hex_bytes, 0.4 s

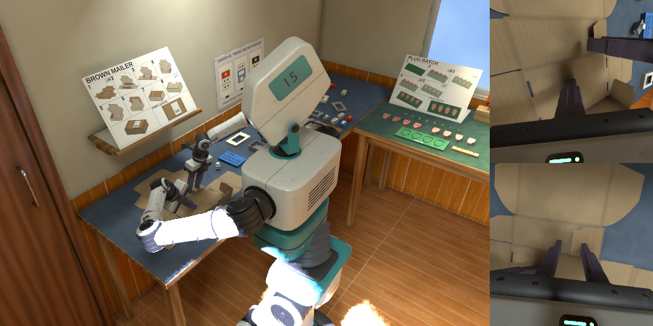R -276 1136 1396, -27 96 -1, 59 17 79, 42. L -265 1151 1290, 35 81 47, 49 -59 65, 0. Base. Camera 1167, -2 58 81, 100 4 0

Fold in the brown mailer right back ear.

85287D689800800800AB7800800800800800800F5F800800800
